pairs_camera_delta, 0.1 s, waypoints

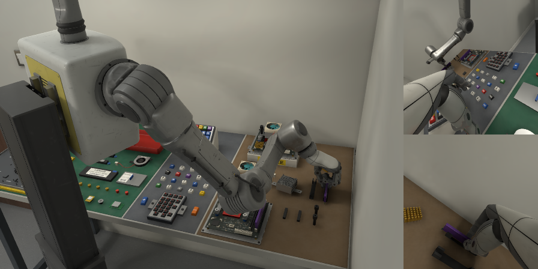R 434 174 1307, 14 87 48, 92 6 -38, 0, tips 17 39 134, 18 58 136, 7 47 80, -11 44 71. L -161 7 1484, 8 86 51, -76 -28 59, 104, tips 9 10 133, 25 -112 135, 7 -113 135, -11 -113 131. Base. Camera 880, -7 -86 -51

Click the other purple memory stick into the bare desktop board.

R: position x=+0 y=+0 z=+0 rotation rx=+0.1 ry=-0.8 rz=-0.5 thumb thumb_x=+3 thumb_y=+25 thumb_z=-11 index index_x=+5 index_y=-25 index_z=-13 middle middle_x=+0 middle_y=+0 middle_z=-3 ring ring_x=+0 ring_y=+0 ring_z=-2 | L: position x=+1 y=+0 z=+0 | base forward=+0 left=+0 turn_left=+0.0
